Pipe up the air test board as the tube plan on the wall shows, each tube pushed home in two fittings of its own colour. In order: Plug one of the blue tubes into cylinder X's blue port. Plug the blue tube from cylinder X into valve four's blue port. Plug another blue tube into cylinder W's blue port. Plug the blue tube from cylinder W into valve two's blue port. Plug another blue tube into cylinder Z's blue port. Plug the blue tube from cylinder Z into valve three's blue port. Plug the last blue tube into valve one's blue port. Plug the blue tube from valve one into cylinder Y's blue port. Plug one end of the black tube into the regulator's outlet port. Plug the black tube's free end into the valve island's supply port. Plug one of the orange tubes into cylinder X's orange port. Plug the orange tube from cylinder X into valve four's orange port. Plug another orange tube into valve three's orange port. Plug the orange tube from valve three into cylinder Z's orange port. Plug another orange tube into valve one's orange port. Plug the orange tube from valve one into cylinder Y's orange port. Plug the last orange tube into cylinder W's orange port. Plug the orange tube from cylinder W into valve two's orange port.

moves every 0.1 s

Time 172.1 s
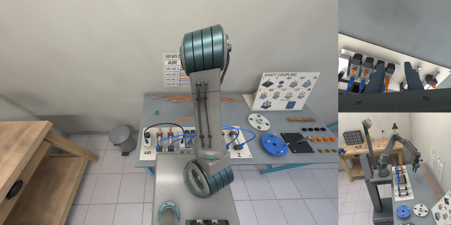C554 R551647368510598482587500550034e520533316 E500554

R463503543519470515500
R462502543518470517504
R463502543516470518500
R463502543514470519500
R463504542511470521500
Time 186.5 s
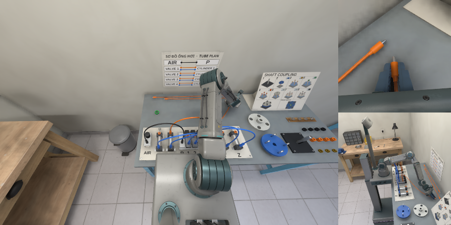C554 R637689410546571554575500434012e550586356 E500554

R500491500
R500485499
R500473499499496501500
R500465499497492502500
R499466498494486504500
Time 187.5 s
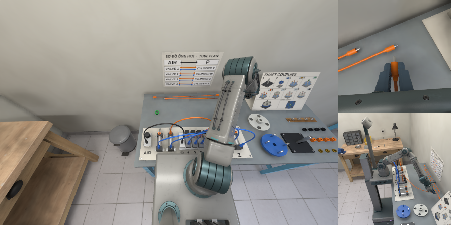C554 R635667408515584551596500472012e566564342 E500554

R491485482480477504500
R488486476476483503500
R485488470473493502500
R485492467473506502500
R484496464475515503500
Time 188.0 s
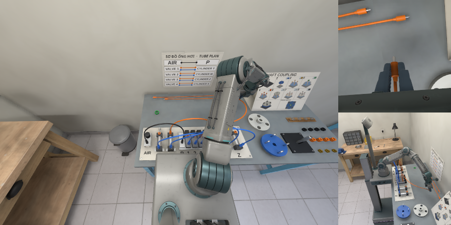C554 R630661395501599516600501491012e560566345 E500554

R484500463476520504500
R482501460476519505500
R481502457474516507500
R479502456474508508500
R479503456474497508500
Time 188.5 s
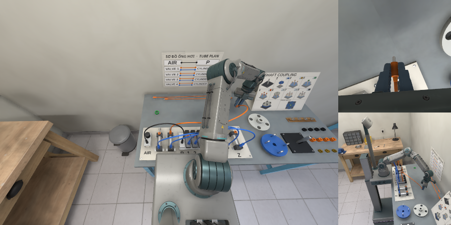C554 R621661375491596475594500465012e554573350 E500554

R480503457475488508500e488517510
R483503458475483507500
R486504456476481505500
R488506451478480503500
R491507448483483502500
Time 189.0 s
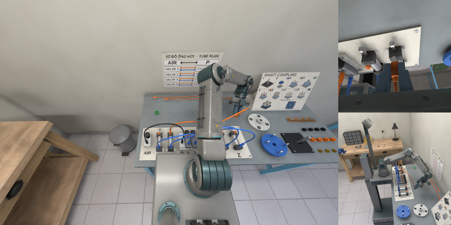C554 R613663353495577436600500491012e545579354 E500554

R496507449490489501500
R499507457
R500505470
R500503484
R500502494
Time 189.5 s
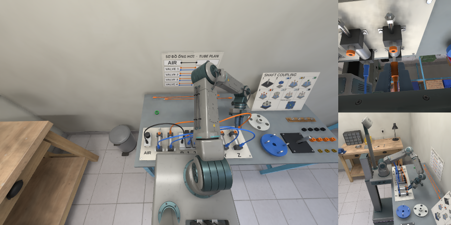C554 R612665335501571429600500501012e539578354 E500554

R500501498
hold
hold
hold
R500502500499500500500
R500504499498500500500
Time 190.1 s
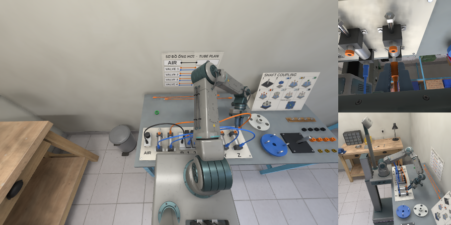C554 R612666334501570429600500501012e539578354 E500554

R500506499498500500500
R500506499498500500500
R500505499
R500504500
R500505500
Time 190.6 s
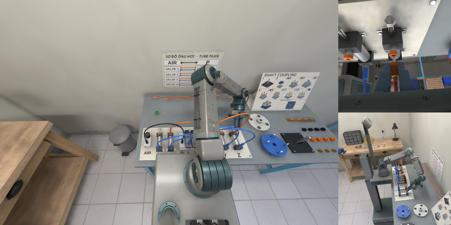C554 R612668334501569427600500501012e540581355 E500554

R500507500
R500508500
R500508500
R500511500
R500513499
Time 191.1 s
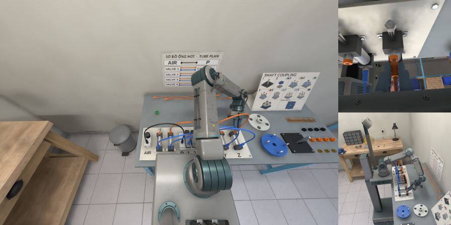C554 R612671334501568426600500501012e541583356 E500554

R500515499
R500516498
R500516498
hold
R500508499
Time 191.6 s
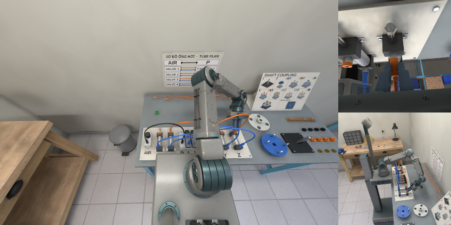C554 R612672334501567426600500501012e541585357 E500554

R500504500
R500502500
R500500501
hold
hold
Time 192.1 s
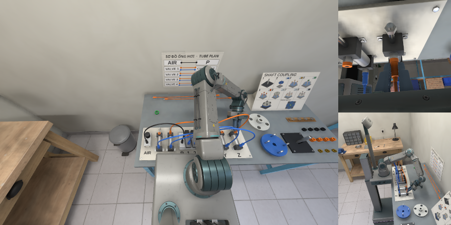C554 R611672334501568427600500501012e540583356 E500554

R501500501501500500512
hold
R500500500
hold
R499500501
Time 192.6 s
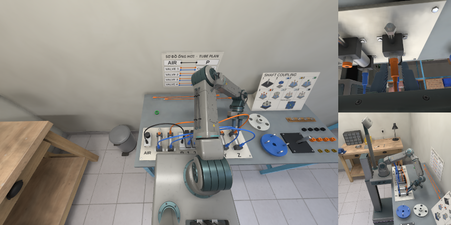C554 R612672334501569428600500501024e540583356 E500554

R500498506
R500495512
R500487523
R499478533500499500503
R499463538503496500500
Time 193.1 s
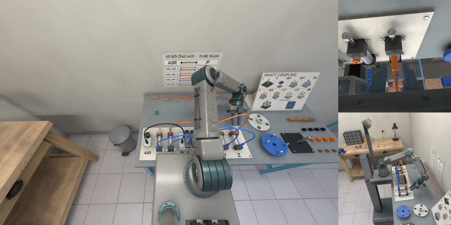C554 R611667342501569428600500501027e540583356 E500554

R496452537507492501500
R485451537514485502500
R469461537519479503503
R452478536522476505500
R441492534522476507500
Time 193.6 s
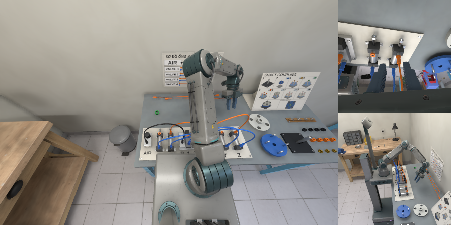C554 R598648363516587453595500532030e527560345 E500554

R436501532521476509500
R434502532520476510503
R433502531519476512500
R432502532518476514500
R432502532517476516500
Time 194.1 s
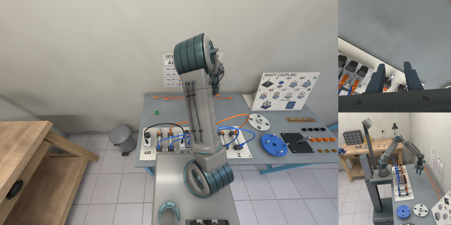C554 R564648379509599491573500568033e517542326 E500554

R431502532516475517504
R431501532514475519500
R431502532513475520500
R431502533511475521500
R431502532509475522504
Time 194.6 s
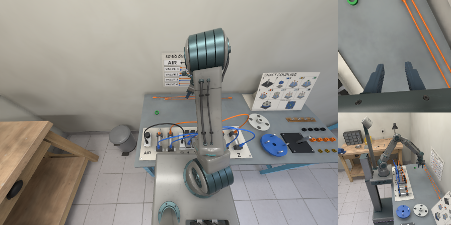C554 R529649394476597510537500593041e523537322 E500554

R431501532507475523500e510518524
R432504532506476523500
R435511533504479525500
R442521534502483525504
R457537534501489522500
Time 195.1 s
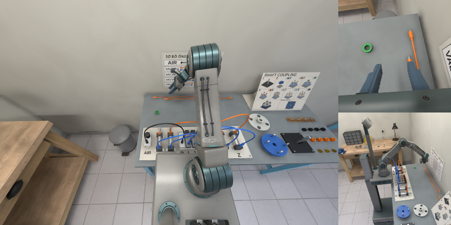C554 R497654410438579502502500600045e527551338 E500554

R471549532501495517500
R486552526500499510500
R496546520500501505500
R501534513
R501523507
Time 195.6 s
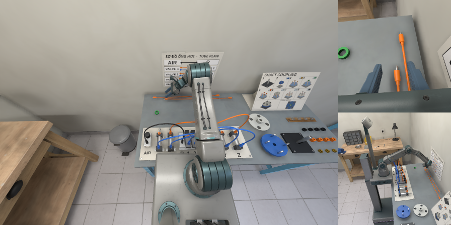C554 R492675421429570501501500600045e531575353 E500554

R501511504
R501504501500500500500
hold
hold
hold
R500506500500500500475
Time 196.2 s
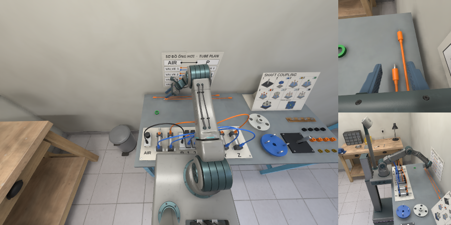C554 R492677422429570501501499600045e532578354 E500554

R500513499
R499522499500499500500
R499525499
R499522500
R500516500
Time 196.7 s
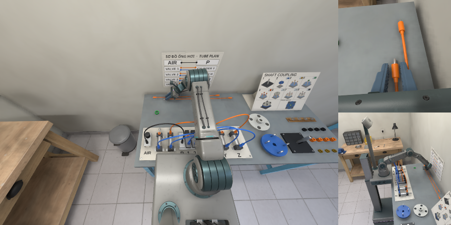C554 R492687421429570500500499600020e532585356 E500554

R500508500
R500503499500500500480
R500500500
hold
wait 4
R500498500
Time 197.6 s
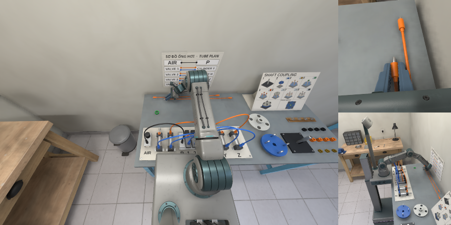C554 R492688421429570500500499600012e532586357 E500554

R500495499
R500490498
R500485495500500499500
R501474491500501497500e491470488
R501463486500503492500
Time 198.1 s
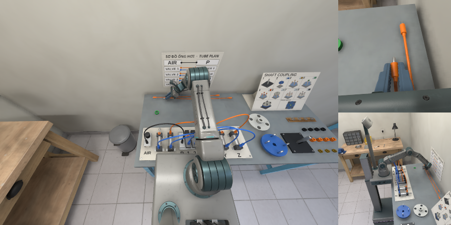C554 R492682419430572501500499600012e531580354 E500554

R501460483499507484500
R502464481498510476500
R504471481497512471500
R505476480496513470500
R507482477494514470500
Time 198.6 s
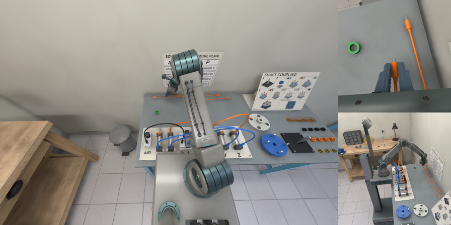C554 R493666410463593506517500599012e512556338 E500554

R510485474493515472500
R515488464493518476500
R520490454493521480500
R526495443492523483500
R528499439491524484500
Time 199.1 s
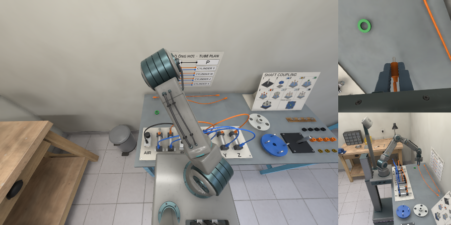C554 R501660391501600500547500588012e493549321 E500554

R527502441488523482500e470503475
R524502446485521480500
R522502450482519480500
R522502451480519480500
R523502451479519482500
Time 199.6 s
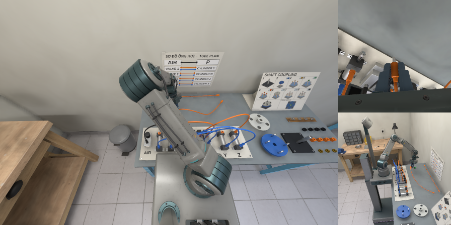C554 R513661364526592470575500566013e480553313 E500554

R523503450479519484500
R525505445480518487500
R528506440483515490500
R526507444489509494500
R522507452495504497500
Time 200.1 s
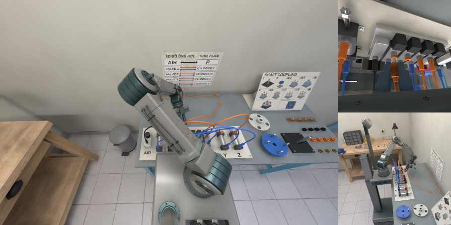C554 R526663336530572438590500544013e476561317 E500554

R516506467
R510504479
R505502491
hold
hold
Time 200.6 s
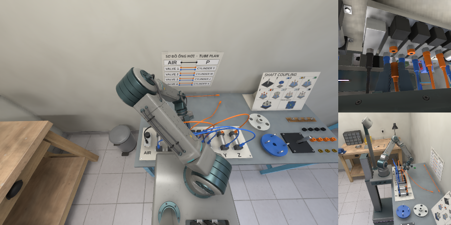C554 R530665326531571437590500543013e476559315 E500554

hold
hold
hold
R500502499
R501505499500500499500
R501506498
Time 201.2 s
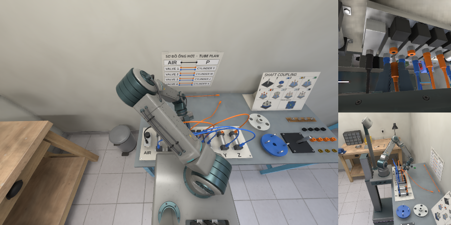C554 R531666326531571437590499543013e475560315 E500554

R501506499
R500505499
R500505500
R500506500
R500507500
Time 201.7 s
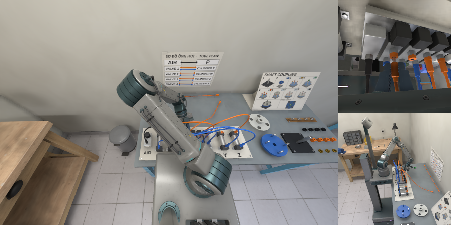C554 R531669326531571437590499543013e475562317 E500554

R500507500
R500508500
R500511500
R501512499
R501514499
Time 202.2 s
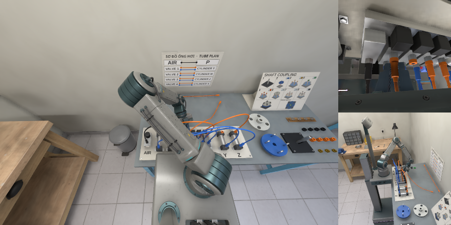C554 R531672326531570436590499543012e474565319 E500554

R501514498
R501512498
hold
R501507499
R501503500
